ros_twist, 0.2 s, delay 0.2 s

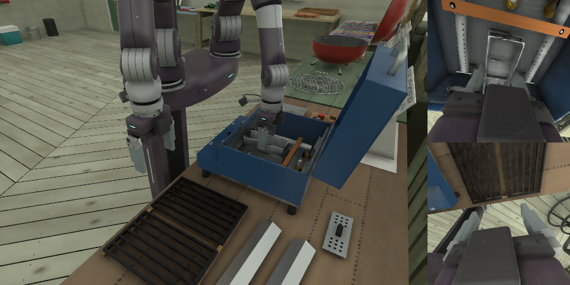R 198 -396 216, 0 1 -100, 0 -100 -1, 94. L 359 -55 121, 0 0 -100, 0 -100 0, 55. Base. Camera 582 -745 594, -44 70 -56, 85 53 0

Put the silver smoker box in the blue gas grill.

right_twist: {linear: {x: 0.000, y: 0.000, z: 0.000}, angular: {x: 0.00, y: 0.00, z: 0.00}}
right_gripper: {position: 0.094}
left_twist: {linear: {x: 0.000, y: 0.000, z: 0.000}, angular: {x: 0.00, y: 0.00, z: 0.00}}
left_gripper: {position: 0.068}
cmd_vel: {linear: {x: 0.000, y: 0.000}, angular: {z: 0.00}}
